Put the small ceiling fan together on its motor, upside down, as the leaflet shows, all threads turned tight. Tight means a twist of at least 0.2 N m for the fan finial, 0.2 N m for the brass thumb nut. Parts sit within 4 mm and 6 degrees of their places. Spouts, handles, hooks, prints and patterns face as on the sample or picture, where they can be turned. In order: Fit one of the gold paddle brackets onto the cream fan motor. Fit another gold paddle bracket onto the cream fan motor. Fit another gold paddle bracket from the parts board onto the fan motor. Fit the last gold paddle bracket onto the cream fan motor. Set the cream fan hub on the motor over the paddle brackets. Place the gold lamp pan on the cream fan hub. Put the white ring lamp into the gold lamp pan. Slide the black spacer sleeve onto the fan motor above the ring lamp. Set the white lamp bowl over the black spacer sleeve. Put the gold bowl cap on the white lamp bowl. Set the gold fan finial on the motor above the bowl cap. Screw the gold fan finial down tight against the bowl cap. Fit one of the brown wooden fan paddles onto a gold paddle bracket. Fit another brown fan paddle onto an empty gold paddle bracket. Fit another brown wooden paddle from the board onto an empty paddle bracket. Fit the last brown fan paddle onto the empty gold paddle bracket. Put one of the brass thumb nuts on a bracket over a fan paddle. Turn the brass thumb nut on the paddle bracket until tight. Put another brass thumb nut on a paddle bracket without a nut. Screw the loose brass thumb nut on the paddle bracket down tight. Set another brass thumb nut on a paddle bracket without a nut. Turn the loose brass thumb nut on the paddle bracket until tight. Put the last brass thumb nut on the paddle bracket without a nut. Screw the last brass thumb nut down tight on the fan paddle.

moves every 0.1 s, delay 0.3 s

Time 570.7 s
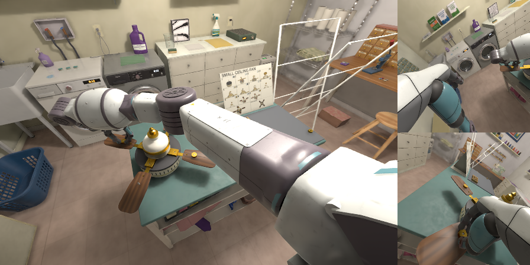C546 R407641375500600501596499529013t520541652i534575654m509574654e486567338 L352531265500600500543500410119t521514652i530370654m506370654e347547153 E475546

R500500501500500500500
hold
hold
hold
Rt505516495i498491497m499492497
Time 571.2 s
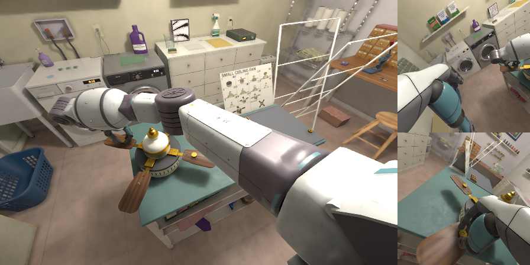C546 R407641374500600501596500528013t521541652i534576654m509574654e486567338 L352531265500600500543500410119t521514652i530370654m506370654e346547153 E475546

R499499502499499499500t502506499i499497499m500497499
R499499502499498499500t500499500i500501500m500501500
R500499501499496500500
R500499501499492500500t500499500i500501500m500501500
R500500501499487500500
R500500500499476500500t500498500i500503500m500502500e517490514
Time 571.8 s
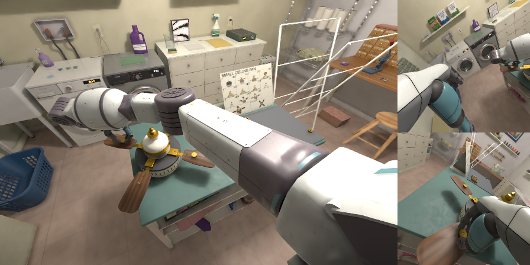C546 R406641375501600501596499529016t520540653i534577654m509575654e486567338 L352532265500600500543500410119t521514652i530370654m506370654e347547153 E475546

R500499500499464500500t500496500i500504500m501504499
R501499500499452500500i500503500
R501500500499446500500i500501500m501502499e545479528
R502500500500442500500i500499500
R502499499499441500500t501499500i500500501m500502500e553476526
